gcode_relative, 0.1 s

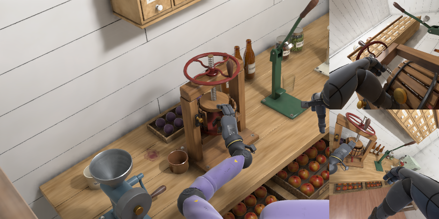R 490 11 426, 0 0 -100, 100 0 0, 83, tips 17 -11 104, 26 92 107, 7 92 107. L 734 318 232, 79 54 -29, -38 7 -92, 74, tips 18 5 106, 26 -85 107, 7 -85 107. Camera -563 237 1322, 77 17 -62, 12 -98 -13

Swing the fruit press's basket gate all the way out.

T2 G91 G1 X-2.5 Y-15.0 Z0.6 A0.2 B-0.3 C-1.0 S75.0
T2 M100 (thumb) -1.4 -0.3 0.1
